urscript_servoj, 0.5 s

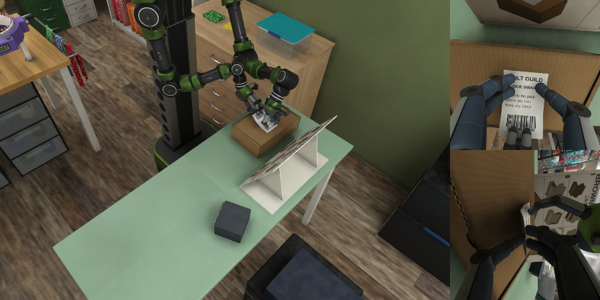R joints -45 1 115 -18 -101 40, 505 24 124, 88 -5 -47, 47 3 88, 0, tips 0 -8 143, 12 7 145, -12 6 145. L joints -15 26 89 38 -101 116, 587 22 111, 0 3 -100, -2 -100 -3, 30, tips 0 25 146, 12 -23 147, -12 -23 146. Torso joints 611. Base. Camera 1198 -904 1204, -45 46 -77, 70 72 2
servoj([-0.7844, 0.0092, 2.0087, -0.3170, -1.7712, 0.7059]) # right
rq_move(255) # right
set_thumb([0.000, -0.008, 0.143]) # right
set_index([0.012, 0.007, 0.145]) # right
set_middle([-0.012, 0.006, 0.145]) # right
servoj([-0.2618, 0.4484, 1.5458, 0.6573, -1.7579, 2.0210]) # left
rq_move(194) # left
set_thumb([0.000, 0.025, 0.146]) # left
set_index([0.012, -0.023, 0.147]) # left
set_middle([-0.012, -0.023, 0.146]) # left
set_torso([0.611])
set_base([0.000, 0.000, 0.0000])

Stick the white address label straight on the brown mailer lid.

servoj([-0.7837, 0.0099, 2.0076, -0.3165, -1.7709, 0.7054]) # right
set_thumb([0.000, -0.005, 0.142]) # right
set_index([0.012, 0.005, 0.144]) # right
set_middle([-0.012, 0.004, 0.144]) # right
servoj([-0.2605, 0.4446, 1.5198, 0.6544, -1.7345, 2.0010]) # left
set_thumb([0.000, 0.025, 0.145]) # left
set_middle([-0.012, -0.022, 0.146]) # left
